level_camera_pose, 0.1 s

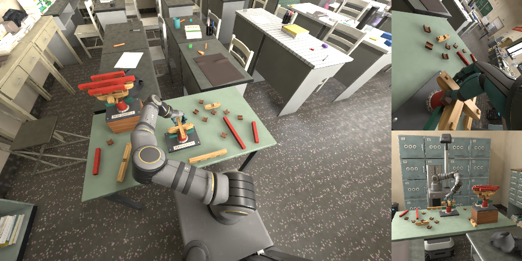R -93 628 499, 1 100 -3, 93 0 36, 23, tips 13 22 105, 18 58 106, 3 58 106. Base. Head -17 55. Camera 765, 0 82 58, 100 0 0
R477657375501600497593500536023t500500500i500500500m500500500 B500500500 E500500

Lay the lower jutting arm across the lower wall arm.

R477657375501600497593500536048t497484498i499510500m500509499
